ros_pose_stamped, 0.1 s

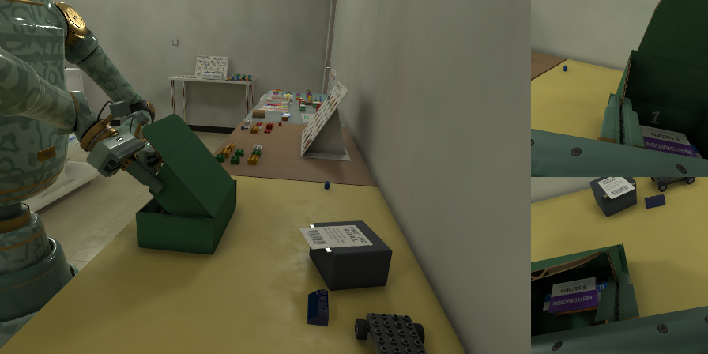R 467 -125 917, 79 -1 -62, 0 -100 2, 2. L 466 85 906, 100 0 -8, 0 -100 0, 2. Base. Camera 731 -756 1176, -8 94 -33, 99 10 5
right_pose: {position: {x: 0.4668, y: -0.1246, z: 0.9171}, orientation: {x: 0.899, y: 0.004, z: 0.438, w: 0.009}}
right_gripper: {position: 0.0021}
left_pose: {position: {x: 0.4660, y: 0.0846, z: 0.9059}, orientation: {x: -0.736, y: 0.002, z: -0.677, w: 0.001}}
left_gripper: {position: 0.0024}
base: {forward: 0.0000, left: 0.0000, turn_left: 0.000}

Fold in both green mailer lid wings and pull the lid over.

right_pose: {position: {x: 0.4664, y: -0.1241, z: 0.9176}, orientation: {x: 0.899, y: 0.004, z: 0.437, w: 0.009}}
right_gripper: {position: 0.0000}
left_pose: {position: {x: 0.4660, y: 0.0843, z: 0.9038}, orientation: {x: -0.736, y: 0.006, z: -0.677, w: 0.006}}
left_gripper: {position: 0.0000}
base: {forward: -0.0001, left: -0.0001, turn_left: 0.000}
